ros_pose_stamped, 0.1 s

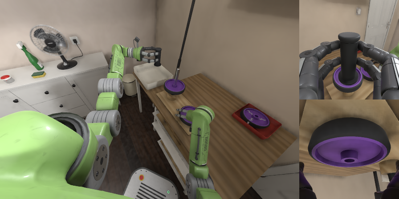R 554 -91 44, 54 1 -84, -2 100 0, 126, tips 19 -96 131, 18 96 133, -18 97 132, -18 -97 132. L 688 219 360, 19 -98 0, -98 -19 0, 25, tips 18 20 146, 18 -21 145, -18 -21 145, -18 20 145. Base. Camera 107 31 636, 61 25 -75, 38 -92 0
right_pose: {position: {x: 0.5540, y: -0.0911, z: 0.0436}, orientation: {x: -0.009, y: 0.959, z: 0.003, w: 0.283}}
right_gripper: {position: 0.1261}
right_thumb: {thumb_x: 0.0186, thumb_y: -0.0963, thumb_z: 0.1309}
right_index: {index_x: 0.0184, index_y: 0.0957, index_z: 0.1327}
right_middle: {middle_x: -0.0184, middle_y: 0.0972, middle_z: 0.1322}
right_ring: {ring_x: -0.0184, ring_y: -0.0966, ring_z: 0.1322}
left_pose: {position: {x: 0.6882, y: 0.2194, z: 0.3601}, orientation: {x: 0.546, y: -0.449, z: 0.546, w: 0.450}}
left_gripper: {position: 0.0249}
left_thumb: {thumb_x: 0.0184, thumb_y: 0.0198, thumb_z: 0.1456}
left_index: {index_x: 0.0184, index_y: -0.0211, index_z: 0.1454}
left_middle: {middle_x: -0.0184, middle_y: -0.0210, middle_z: 0.1454}
left_ring: {ring_x: -0.0184, ring_y: 0.0201, ring_z: 0.1451}
base: {forward: 0.0000, left: 0.0000, turn_left: 0.000}

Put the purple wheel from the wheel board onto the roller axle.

right_pose: {position: {x: 0.5540, y: -0.0906, z: 0.0310}, orientation: {x: -0.009, y: 0.959, z: 0.004, w: 0.284}}
right_thumb: {thumb_x: 0.0186, thumb_y: -0.0964, thumb_z: 0.1308}
right_index: {index_x: 0.0184, index_y: 0.0966, index_z: 0.1318}
right_middle: {middle_x: -0.0184, middle_y: 0.0971, middle_z: 0.1323}
right_ring: {ring_x: -0.0184, ring_y: -0.0970, ring_z: 0.1319}
left_pose: {position: {x: 0.6884, y: 0.2195, z: 0.3600}, orientation: {x: 0.546, y: -0.449, z: 0.546, w: 0.450}}
left_gripper: {position: 0.0099}
left_thumb: {thumb_x: 0.0184, thumb_y: -0.0109, thumb_z: 0.1289}
left_index: {index_x: 0.0184, index_y: 0.0217, index_z: 0.1193}
left_middle: {middle_x: -0.0184, middle_y: 0.0217, middle_z: 0.1192}
left_ring: {ring_x: -0.0184, ring_y: -0.0205, ring_z: 0.1216}
base: {forward: 0.0001, left: -0.0001, turn_left: 0.000}
